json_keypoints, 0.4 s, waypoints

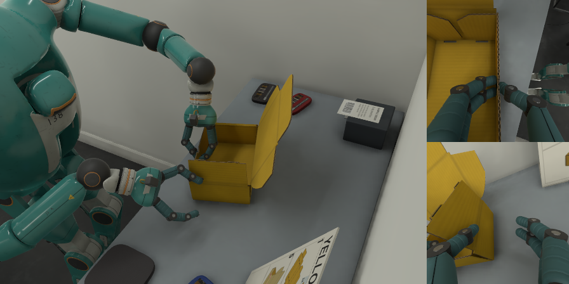R 529 -155 79, 87 20 -44, -1 -90 -43, 63, tips 0 -42 145, 12 39 147, -12 39 147. L 499 16 44, -1 -47 -88, -100 3 -1, 0, tips 0 7 143, 12 -8 145, -12 -7 145. Base. Camera 741 -689 759, -20 72 -67, 98 20 -8
{"right": {"points": [423.8, -180.0, 132.4, 528.9, -117.8, 97.2, 528.1, -192.9, 61.0], "thumb": [0.0, -41.7, 145.4], "index": [11.5, 38.9, 146.6], "middle": [-11.5, 38.7, 146.8]}, "left": {"points": [499.7, 72.6, 150.1, 488.6, 16.3, 44.3, 508.6, 15.6, 44.4], "thumb": [0.0, 6.7, 142.9], "index": [11.5, -7.8, 144.7], "middle": [-11.5, -7.1, 144.8]}, "base": [0.0, 0.0, 0.000]}

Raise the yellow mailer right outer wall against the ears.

{"right": {"points": [473.4, -137.6, 153.8, 572.7, -85.5, 107.6, 572.2, -115.1, 87.0], "thumb": [0.0, -23.7, 142.1], "index": [11.5, 24.9, 144.2], "middle": [-11.5, 24.8, 144.3]}, "left": {"points": [499.2, 72.6, 144.6, 486.9, 17.0, 38.5, 506.9, 16.2, 38.5], "thumb": [0.0, -12.8, 131.8], "index": [11.5, 8.7, 136.6], "middle": [-11.5, 9.3, 136.9]}, "base": [0.1, 0.2, 0.000]}
